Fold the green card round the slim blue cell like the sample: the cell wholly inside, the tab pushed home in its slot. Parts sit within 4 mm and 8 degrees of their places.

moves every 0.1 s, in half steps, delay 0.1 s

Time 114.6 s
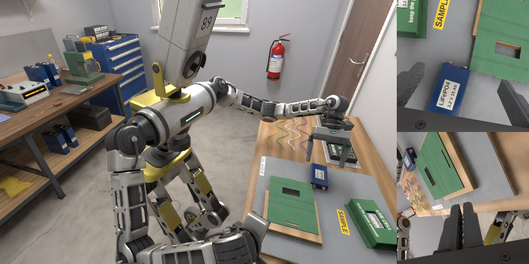C534 R542637331546566559461575446004e459641316 L613635390482586452406499533097e583621467

R505526509482478493500e503490492 L512530519513510493500
R504512504492490497500 L507514510507504496500
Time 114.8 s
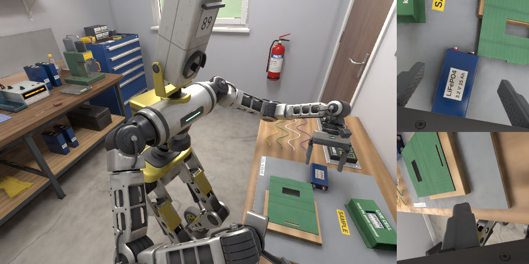C534 R543642333542571556472569433000e459639315 L615641393483590460408500539097e583621466

hold
L500500500500500500500
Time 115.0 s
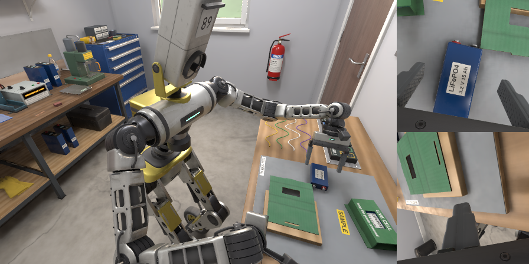C534 R543644333540573556476567430000e459638314 L616643394484591463409500541097e583621467

hold
L500502500
L501514501
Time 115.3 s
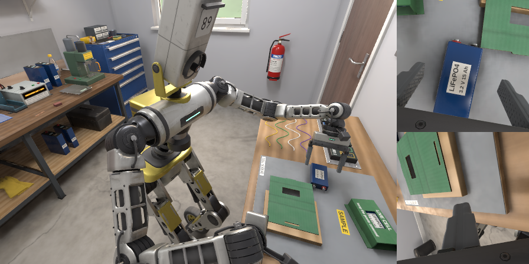C534 R543643333540573555476567430000e459638314 L616643394484591463409500541097e583621467

L506528503
L506544503
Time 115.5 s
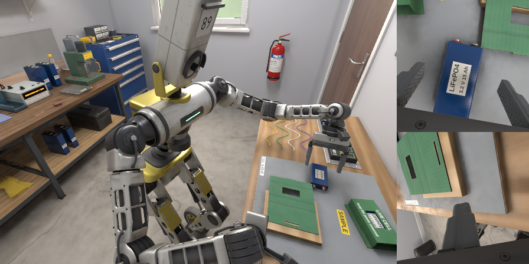C534 R543643333540573555476567430000e459638314 L616644394484591463409500541097e583621467

L503550503
L501546501
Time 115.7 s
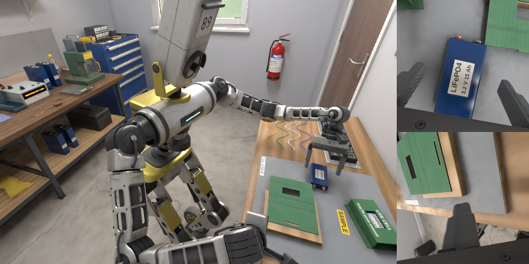C534 R543643333540573555476567430000e459638314 L617650395483591463409500541097e581623468

L501534501500502500500
L500520500
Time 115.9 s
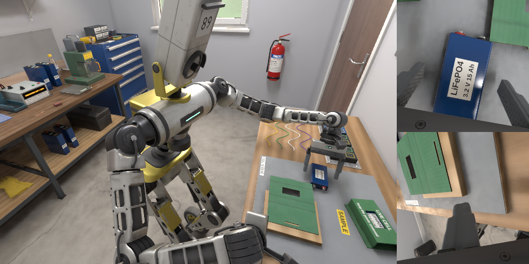C534 R543643333540573555476567430000e459638314 L617653395484591463409500541097e581624468

hold
hold
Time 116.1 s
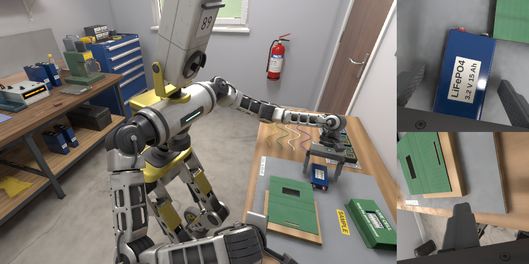C534 R543643333540573555476567430000e459638314 L617656395483591463409500541097e581624468

L500498500500500500479
hold
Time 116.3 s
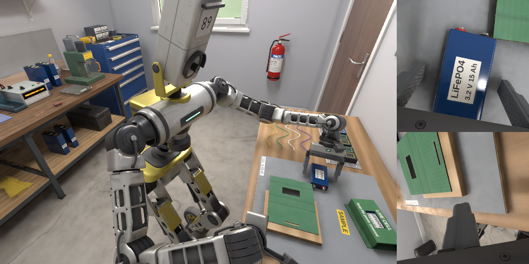C534 R543643333540573555476567430000e459638314 L617656395483591463409500541097e581625468

hold
L500500500
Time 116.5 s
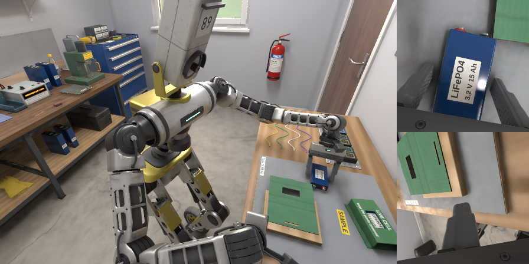C534 R543643333540573555476567430000e459638314 L617656395483591463409500541076e581625468

L500500500500500500460
L500500500500500500460
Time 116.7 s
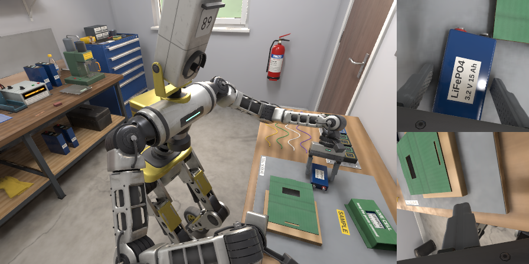C534 R543643333540573555476567430000e459638314 L617656395483591463409500541076e581624468

L500500500500500500490
L500500500500500500490
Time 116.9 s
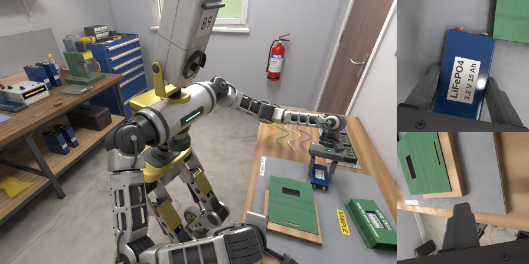C534 R543643333540573555476567430000e459638314 L617656395483591463409500541058e581624468

L500498500500500500490
L500484500
L500466500
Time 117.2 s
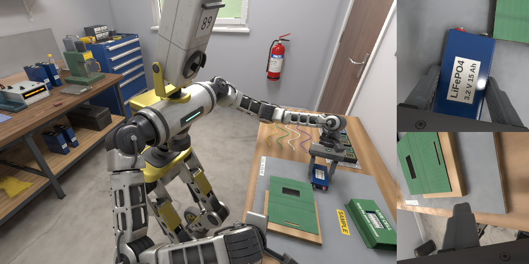C534 R543643333540573555476567430000e459638314 L617655395483591463409499541058e581624468

L500442500
L500430500
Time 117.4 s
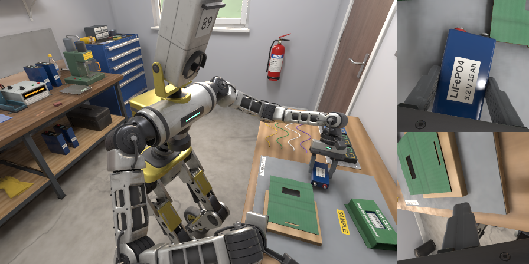C534 R543643333540573555476567430000e459638314 L617650395483591463409500541058e582622468

L500438500
L500456500
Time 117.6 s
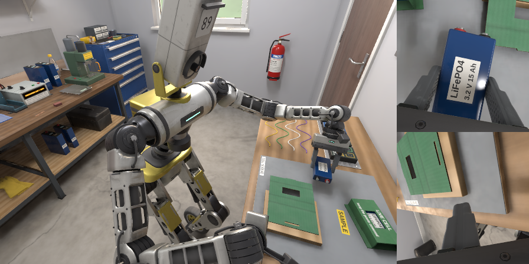C534 R543643333540573555476567430000e459638314 L617643395483591463409500541058e583620467

L500478500
hold
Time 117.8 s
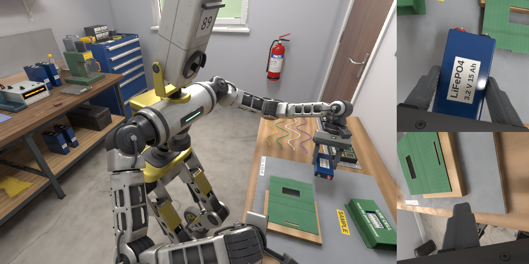C534 R543643333540573555476567430000e459638314 L617640395483591463409500541058e584619467

L500498500
hold
L499498499500498500500
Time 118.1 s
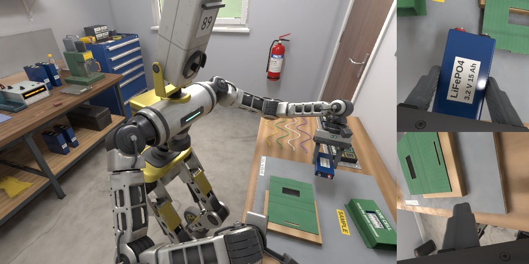C534 R543643333540573555476567430000e459638314 L617640395483591463409500541058e584619466

L492496491499490499500
L482492484499480499500
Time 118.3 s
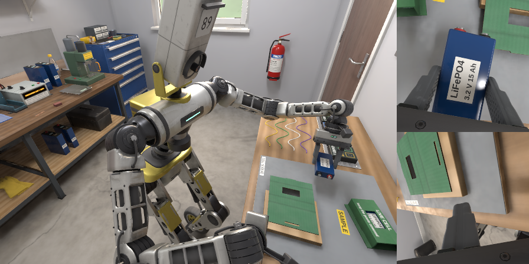C534 R543643333540573555476567430000e459638314 L616640395483591463408500540058e584619466

L469488471500466500500
L460486458500454500500
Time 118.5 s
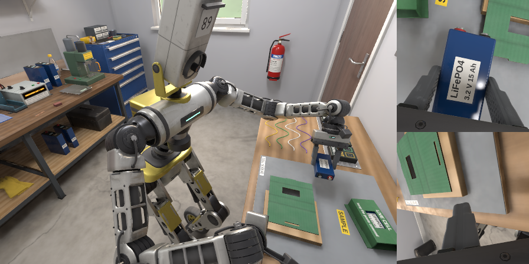C534 R543643333540573555476567430000e459638314 L613639392489591461404500528058e583620467

L446486444500440500500
L435484435499428501500
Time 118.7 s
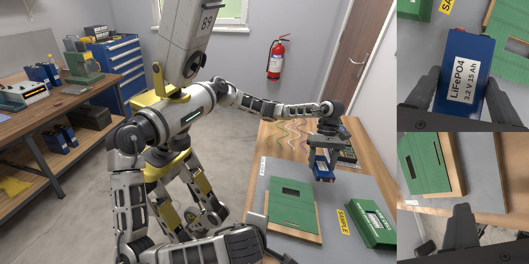C534 R543643333540573555476567430000e459638314 L610638388495592460401501513058e583621467

L428488431499422501500
L429494429499422501500e501506435
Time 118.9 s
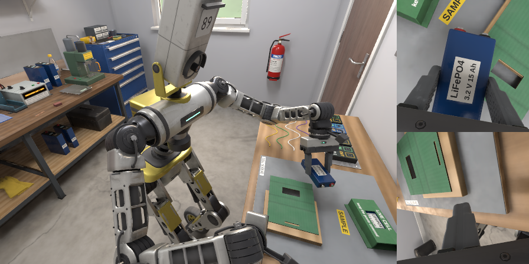C534 R543643333540573555476567430000e459638314 L602637380506591460401500486058e582623463

L429502429499422501500e511482431
L431510431499422501500e514466422
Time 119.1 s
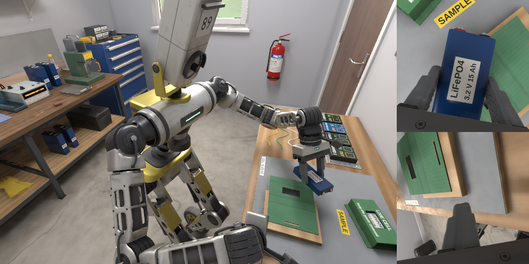C534 R543643333540573555476567430000e459638314 L593637371520591465412501452058e583623453

L432516432499422501500e507464410
L436520437499426501500e498462400
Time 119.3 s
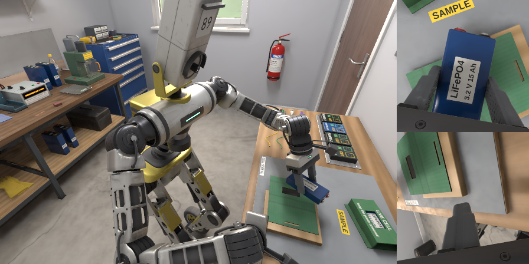C534 R543643333540573555476567430000e459638314 L587638365527591469424500435058e583621448

L444520445499436501500e489468408
L454518455499448501500e486472422
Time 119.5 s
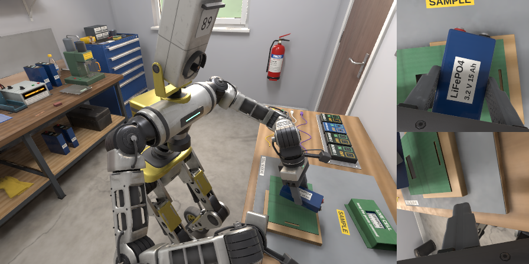C534 R543643333540573555476567430000e459638314 L581641359534591477444500417058e583617438

L467514468499462501500e488476445
L478508480499474501500e492478463
